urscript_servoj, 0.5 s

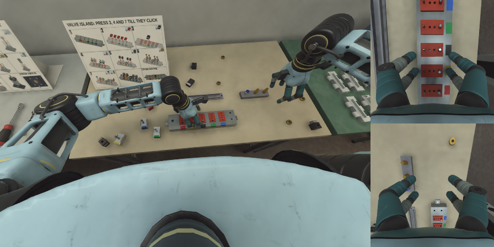R joints 99 87 -100 119 -101 96 32, 388 -419 165, 0 -22 -98, -100 0 0, 60, tips 19 -38 131, 19 38 131, -19 38 131, -19 -38 131. L joints 61 23 -85 108 66 -67 83, 361 -80 56, 0 -43 -90, -100 1 0, 60, tips 19 38 131, 19 -38 131, -19 -37 131, -19 37 131. Torso joints 715. Base. Camera 112 -7 571, 39 -4 -92, -9 -100 0
servoj([1.7341, 1.5157, -1.7435, 2.0806, -1.7573, 1.6735, 0.5520]) # right
rq_move(118) # right
set_thumb([0.019, -0.038, 0.131]) # right
set_index([0.019, 0.038, 0.131]) # right
set_middle([-0.019, 0.038, 0.131]) # right
set_ring([-0.019, -0.038, 0.131]) # right
servoj([1.0698, 0.3957, -1.4859, 1.8885, 1.1495, -1.1647, 1.4490]) # left
rq_move(117) # left
set_thumb([0.019, 0.038, 0.131]) # left
set_index([0.019, -0.038, 0.131]) # left
set_middle([-0.019, -0.037, 0.131]) # left
set_ring([-0.019, 0.037, 0.131]) # left
set_torso([0.715])
set_base([0.000, 0.000, 0.0000])

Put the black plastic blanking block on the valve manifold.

servoj([1.7147, 1.4188, -1.7504, 2.0986, -1.7897, 1.6268, 0.4477]) # right
rq_move(115) # right
set_ring([-0.019, -0.039, 0.132]) # right
servoj([1.1280, 0.4794, -1.4570, 1.9754, 1.2236, -1.2121, 1.4475]) # left
set_index([0.019, -0.039, 0.131]) # left
set_middle([-0.019, -0.038, 0.131]) # left
set_ring([-0.019, 0.039, 0.131]) # left
set_base([0.000, 0.000, -0.0001])
